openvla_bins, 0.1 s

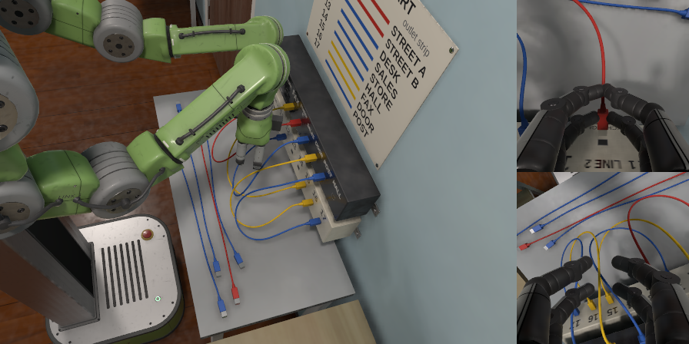R -18 -39 852, -10 53 84, 12 -83 54, 21, tips 19 -19 147, 18 18 146, -18 19 147, -18 -19 147. L -13 -174 1073, -10 54 84, -28 -82 50, 0, tips 19 4 147, 18 -5 146, -18 -11 146, -18 12 146. Base. Camera 925, 10 -54 -84

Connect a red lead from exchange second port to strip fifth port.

125 136 128 127 134 137 44 128 128 128 128 128 128 128 128 128 128 128 128 128 128 128 128 128 128 0 128 128 128 128 128 128 128 128 128 128 128 128 128 128 128
